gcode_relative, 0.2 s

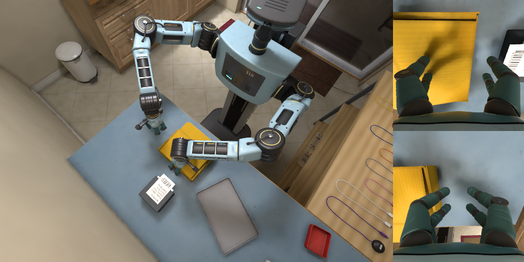R 506 -181 125, 9 -1 -100, -3 -100 0, 30, tips 19 -23 131, 19 23 131, -19 23 131, -19 -23 131. L 538 32 100, -1 0 -100, 100 -2 -1, 101, tips 19 58 131, 19 -59 131, -19 -61 130, -19 58 131. Base. Camera 658 185 963, -30 -23 -93, -66 75 3

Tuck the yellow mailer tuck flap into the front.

T1 G91 G1 X31.3 Y25.0 Z-3.5 A-0.1 B4.5 C0.1 S30.2
T2 G91 G1 X0.0 Y0.0 Z0.0 A0.0 B0.0 C0.0 S100.1
T2 M100 (middle) 0.0 1.2 0.5
